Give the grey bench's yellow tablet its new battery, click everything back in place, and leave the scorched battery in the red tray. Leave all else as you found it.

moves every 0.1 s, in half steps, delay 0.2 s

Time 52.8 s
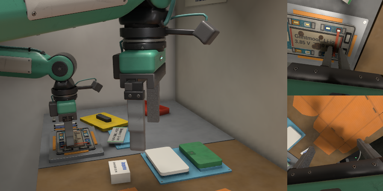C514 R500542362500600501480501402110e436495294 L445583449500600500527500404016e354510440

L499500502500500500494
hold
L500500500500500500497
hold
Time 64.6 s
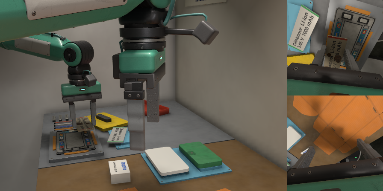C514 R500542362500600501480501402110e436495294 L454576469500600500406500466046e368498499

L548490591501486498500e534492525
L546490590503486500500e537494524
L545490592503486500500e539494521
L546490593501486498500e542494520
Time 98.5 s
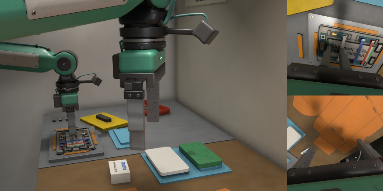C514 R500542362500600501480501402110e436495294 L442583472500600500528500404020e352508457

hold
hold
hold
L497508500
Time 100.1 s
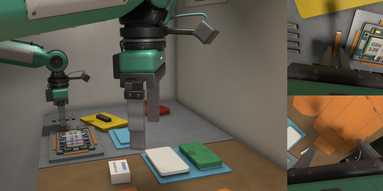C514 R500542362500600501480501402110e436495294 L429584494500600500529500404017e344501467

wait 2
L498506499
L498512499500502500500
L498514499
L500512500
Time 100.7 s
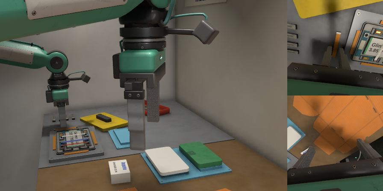C514 R500542362500600501480501402110e436495294 L429585493500600500529500404017e345501467

L500508500
L498502499
hold
L498498499500500500490
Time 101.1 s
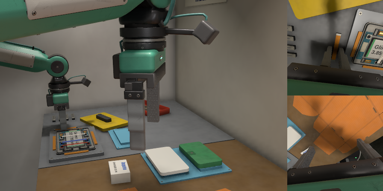C514 R500542362500600501480501402110e436495294 L429588493500600500528500404017e346502467

hold
hold
L498498499
L498496499
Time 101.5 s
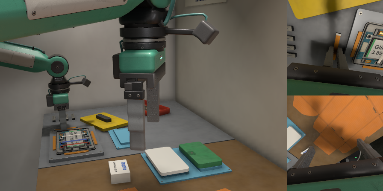C514 R500542362500600501480501402110e436495294 L429588493500600500528500404010e346502467

L498488499
L500476497
L503458490
L510446475
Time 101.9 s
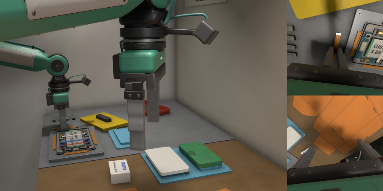C514 R500542362500600501480501402110e436495294 L429586493500600500528500404010e345501467

L526460450e508512476
L540484428
L545496421
L536500433
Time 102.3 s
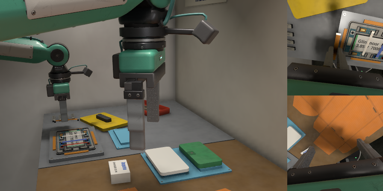C514 R500542362500600501480501402110e436495294 L433578486500600500528500404010e345501465

L523508458
L508516481
L501512496
hold
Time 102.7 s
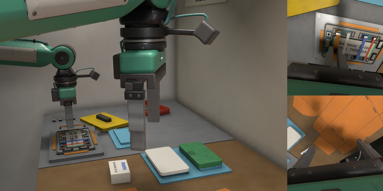C514 R500542362500600501480501402110e436495294 L440579474500600500528500404010e350506459

hold
hold
L497506498
L497514498
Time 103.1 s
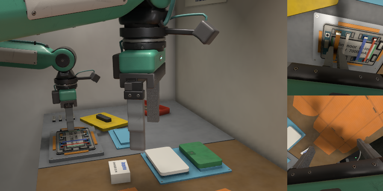C514 R500542362500600501480501402110e436495294 L440580474500600500528500404010e351507459

L498516499
L500514500501500498507
L498508499
hold
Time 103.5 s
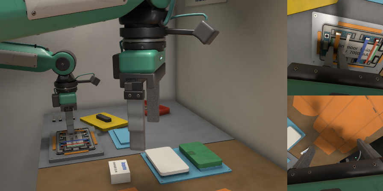C514 R500542362500600501480501402110e436495294 L440583473500600500528500404010e351507458

hold
hold
L498494503
L497488508
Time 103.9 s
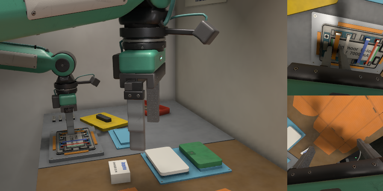C514 R500542362500600501480501402110e436495294 L440583473500600500528500404017e351507458

L498494516
L498504520
L497512515
L497516508
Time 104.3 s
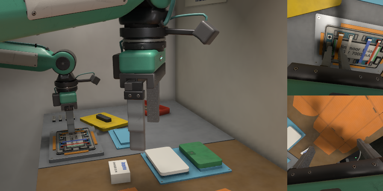C514 R500542362500600501480501402110e436495294 L440583476500600500528500404017e351507459

L498516506
hold
hold
L497502508
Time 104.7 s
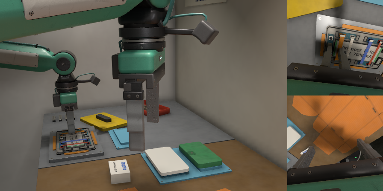C514 R500542361500600501480501402110e436495294 L440583476501600499528499404017e351507460

L495490511502500501507
L481480533
L466474554503500500509
L450482572
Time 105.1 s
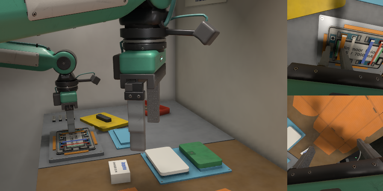C514 R500542362500600501480501402110e436495294 L440582478500600499528499404025e351507461

L443494582500498500510
L441498588
L440500590500500500510
L440498593
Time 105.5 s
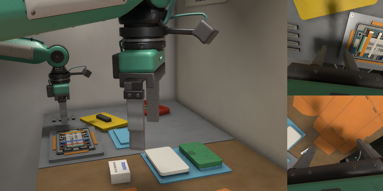C514 R500542362500600501480501402110e436495294 L429579494500600500528500404044e344501468

L441498588501500498508e479472529
L446500582
L451506571
L472516542
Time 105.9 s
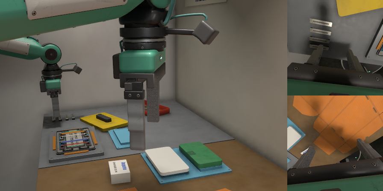C514 R500542362500600501480501402110e436495294 L417580514500600500528500404062e339493476

L488522516
L498514499
L498504496
hold
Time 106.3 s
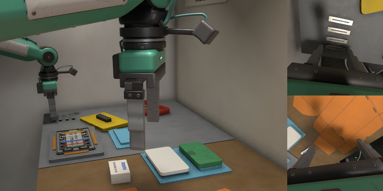C514 R500542362500600501480501402110e436495294 L412583522501600500528500404062e338491479

hold
L497504500
L499512502
L500514500
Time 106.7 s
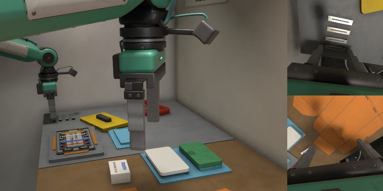C514 R500542362500600501480501402110e436495294 L412584522501600500528500404062e338491479

L498512499
L498506499
L498502499
hold
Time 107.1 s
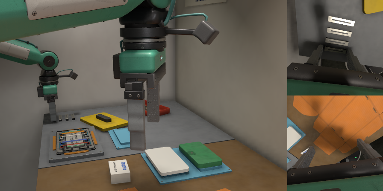C514 R500542362500600501480501402110e436495294 L412587522501600500528500404062e339492479

L500498497500500500479
hold
L498498499
hold
hold
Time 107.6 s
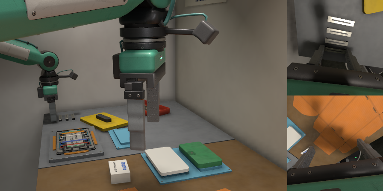C514 R500542362500600501480501402110e436495294 L412587522500600500528500404055e340493479

L498488499
L500474497
L506458485
L518450468
L535464444
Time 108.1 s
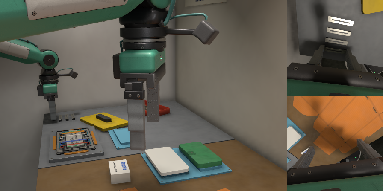C514 R500542362500600501480501402110e436495294 L412584522500600500528500404055e339492479

L550486425
L557498415
L557498415
L557498415e533538465
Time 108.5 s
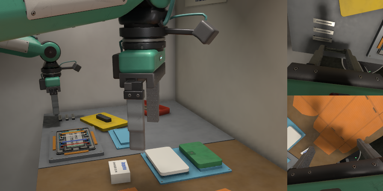C514 R500542362500600501480501402110e436495294 L419578511500600500528500404055e338493476

L555498417e536538464
L557498415e539536464
L557498415
L558498413
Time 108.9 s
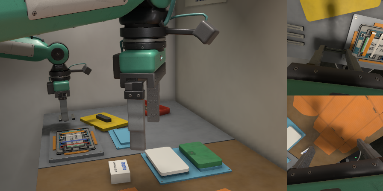C514 R500542362500600501480501402110e436495294 L432578493500600500528500404055e345501468

L557498415
L557498415
L555500417
L551502423
